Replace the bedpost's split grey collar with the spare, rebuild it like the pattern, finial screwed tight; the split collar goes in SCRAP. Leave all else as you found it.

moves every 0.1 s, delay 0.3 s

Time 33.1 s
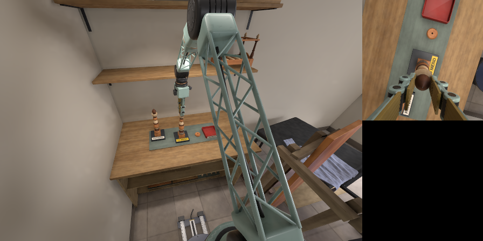C538 R503647467500600500538500408033e523494373

R500500501500458500500
R500500501500458500500
R500500501500458500500
R500500501500458500500
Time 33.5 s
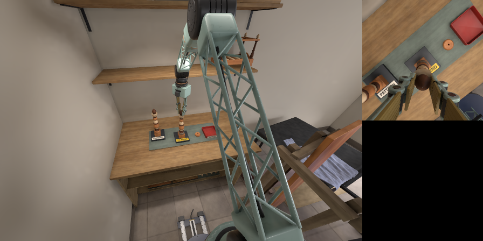C538 R503647467500600500585500447033e523494373

R500500501500458500500
R500500501500458500500
R500500501500458500500
R500500501500458500500
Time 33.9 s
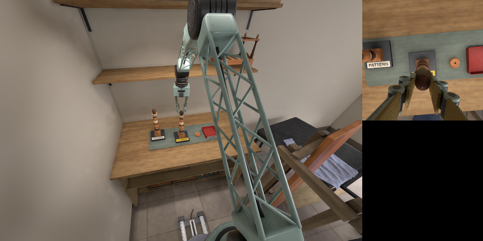C538 R503647467500600500599500513033e523494373

R500500501500458500500
R499500501500458500500
R499500501500458500500
R500500501500458500500
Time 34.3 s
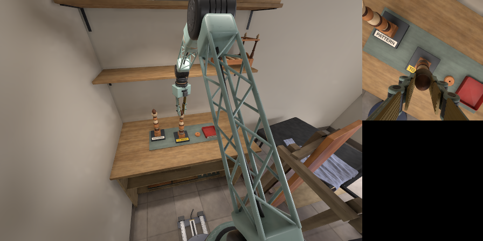C538 R503647467500600500579500562033e523494374

R500500501500458500500
R500500501500458500500
R499500501500458500500
R499500501500458500500
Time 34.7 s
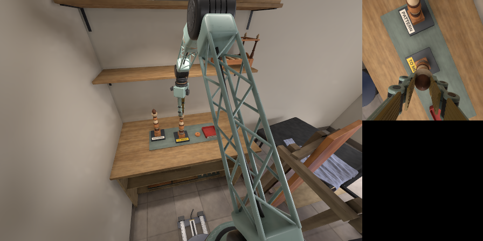C538 R503647467500600500529500596033e523494374

R500500501500458500500
R500500501500458500500
R500500500500458500500
R499500500500458500500
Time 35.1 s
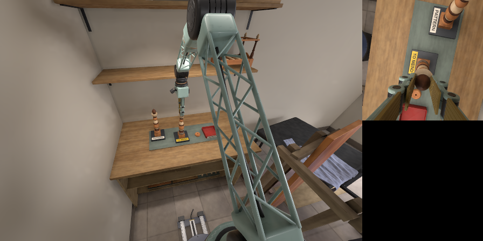C538 R503647467500600500469500595033e523494373

R499500500500458500500
R500500501500458500500
R500500500500459500500
R500500500500463500500
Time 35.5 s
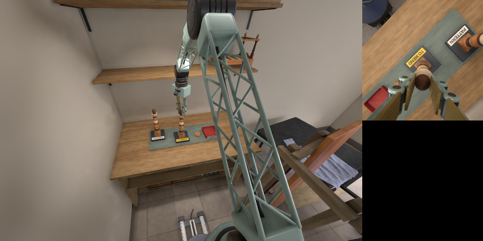C538 R503647467500600500415500553033e523494373

R500500500500470500500
R500500500500483500500
hold
hold
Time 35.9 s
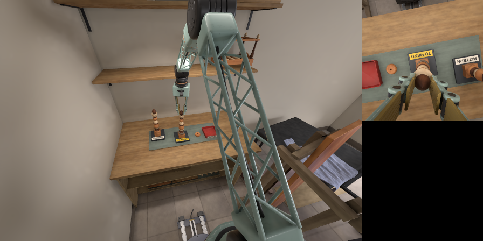C538 R503647467500600500400500507033e523493373

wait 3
R500501500
hold
hold
R500501500500504500511
R500501500500511500500
R500501500500524500500
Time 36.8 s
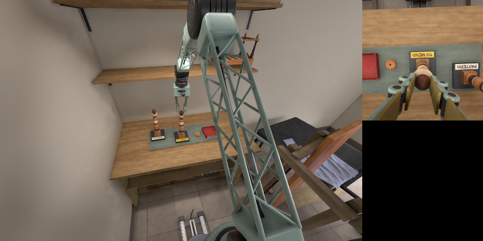C538 R503647467500600501400500498033e523493373

R500501500500535500500
R500500500500541500500
R500500500500542500500
R500500500500542500500
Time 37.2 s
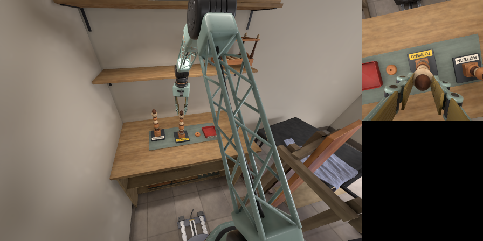C538 R503647467500600500402500522045e523493373

R500500500500542500500
R500500500500542500500
R500500500500542500500
R500500501500542500500
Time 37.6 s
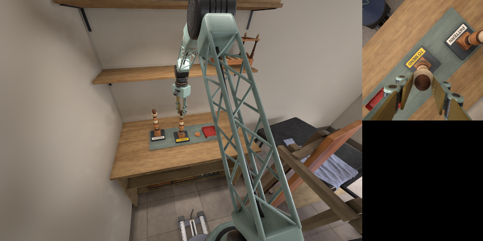C538 R503647467500600500432500574044e523494373

R500500500500542500500
R500500500500542500500
R500500500500542500500
R499500500500542500500
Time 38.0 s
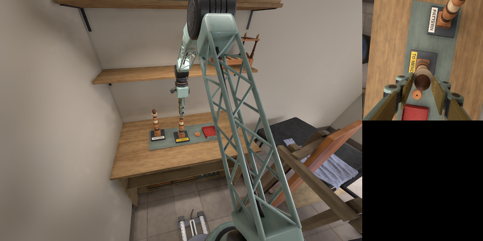C538 R503647467500600500487500599044e523494373

R500500500500542500500
R500500500500542500500
R500500500500542500500
R500500500500542500500
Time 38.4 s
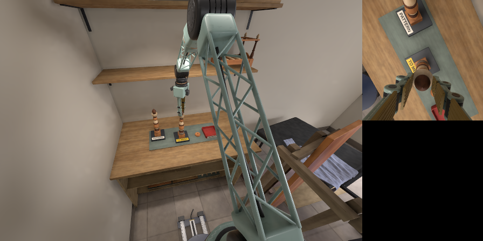C538 R502647467500600500547500588044e523494373

R500500500500541500500
R500500500500541500500
R500500500500542500500
R500500500500542500500
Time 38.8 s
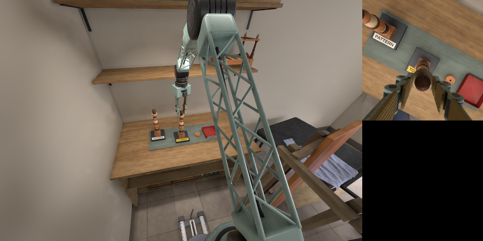C538 R503647467500600500589500545044e523494373

R500500500500542500500
R500500500500542500500
R500500500500542500500
R500500500500542500500
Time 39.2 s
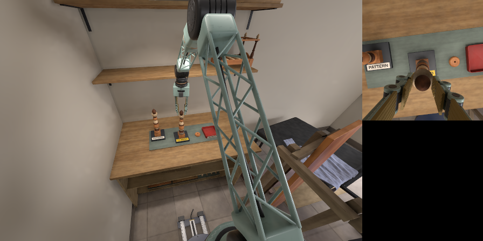C538 R503647467500600500599500486044e523494374

R500500500500542500500
R500500500500542500500
R500500500500542500500
R500500500501542500500
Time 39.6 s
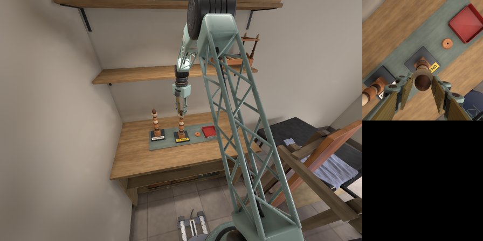C538 R503647467500600500573500431044e523494374

R500500500501542500500
R500500500500542500500
R500500500500542500500
R500500500500542500500
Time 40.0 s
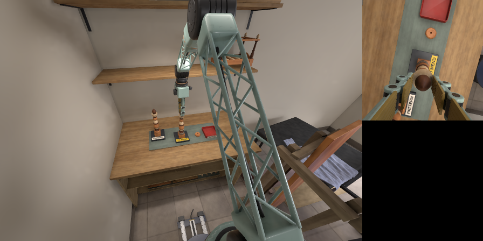C538 R503647467500600500520500402044e523494373

R499500500500542500500
R500500500500541500500
R500500500500541500500
R500500500500540500500
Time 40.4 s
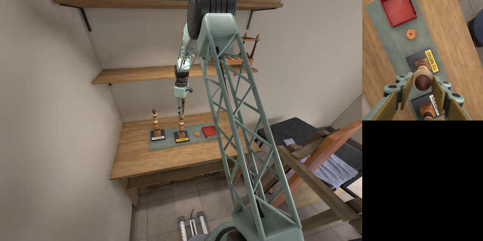C538 R503647467500600500460500409044e523494373

R500500500500536500485
R500501500500522500500
R500500500500504500500
R500499500500485500500
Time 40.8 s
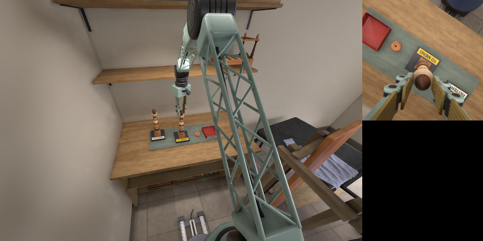C538 R503647467500600500416500446044e523494373

R500500500500469500500
R500500500500460500500
R500500500500458500500
R500500500500458500495
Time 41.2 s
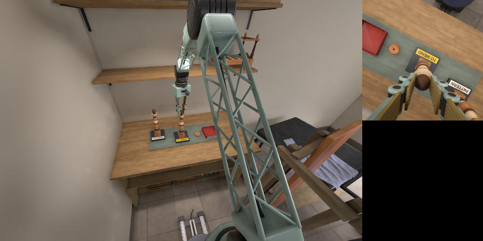C538 R503647467500600500417500445033e523494373

R500500500500458500500
R500500500500458500500
R500500500500458500500
R500500501500458500500
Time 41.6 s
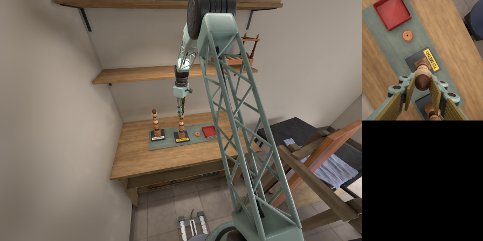C538 R502647467500600500463500407033e523494373

R500500501500458500500
R500500501500458499500
R500500501500458499500
R500500501500458500500
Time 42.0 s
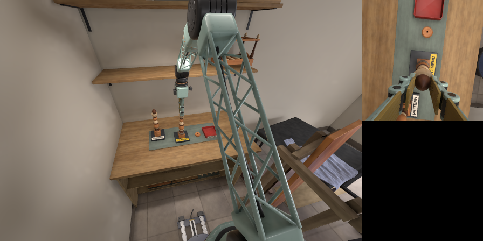C538 R502647467500600500523500403033e523494373

R500500501500458500500
R500500501500458500500
R500500501500458500500
R500500501500458500500
